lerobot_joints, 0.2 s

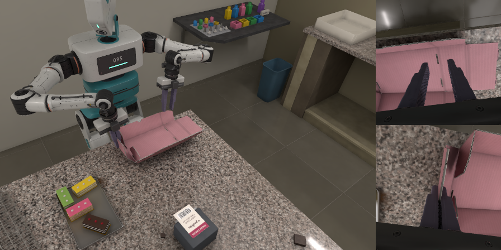R joints 98 46 -89 102 100 -90 57, 459 -188 99, 0 11 -99, 2 99 11, 2. L joints 82 46 -66 123 91 -96 75, 390 127 114, 12 -19 -97, 4 98 -19, 36. Torso joints 331. Base. Camera 1323 -550 1044, -56 49 -67, 62 78 6
{"right_j1.pos": 97.7, "right_j2.pos": 46.5, "right_j3.pos": -89.1, "right_j4.pos": 101.9, "right_j5.pos": 100.3, "right_j6.pos": -90.0, "right_j7.pos": 57.3, "right_grip.pos": 2, "left_j1.pos": 81.8, "left_j2.pos": 45.6, "left_j3.pos": -66.0, "left_j4.pos": 123.5, "left_j5.pos": 91.2, "left_j6.pos": -96.0, "left_j7.pos": 74.8, "left_grip.pos": 28, "t1.pos": 330.9, "forward.pos": 0.0, "left.pos": 0.0, "turn_left.pos": 0.0}

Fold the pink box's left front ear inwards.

{"right_j1.pos": 97.7, "right_j2.pos": 46.4, "right_j3.pos": -89.1, "right_j4.pos": 101.9, "right_j5.pos": 100.3, "right_j6.pos": -90.0, "right_j7.pos": 57.3, "right_grip.pos": 0, "left_j1.pos": 78.4, "left_j2.pos": 54.4, "left_j3.pos": -63.1, "left_j4.pos": 132.7, "left_j5.pos": 94.5, "left_j6.pos": -93.4, "left_j7.pos": 75.5, "left_grip.pos": 0, "t1.pos": 330.9, "forward.pos": 0.0, "left.pos": -0.1, "turn_left.pos": 0.0}
